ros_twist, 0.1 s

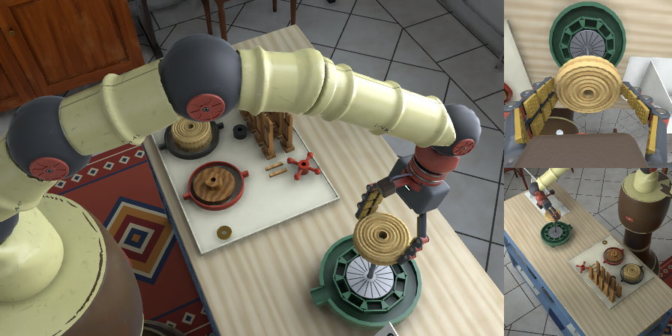R 605 -386 245, -29 6 -96, -19 -98 0, 106. Base. Camera 127 -645 1163, 34 48 -81, 78 -62 -5

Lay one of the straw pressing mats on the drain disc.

twist: {linear: {x: -0.001, y: -0.002, z: -0.075}, angular: {x: 0.00, y: 0.00, z: 0.00}}
gripper: {position: 0.096}
cmd_vel: {linear: {x: 0.000, y: 0.000}, angular: {z: 0.00}}
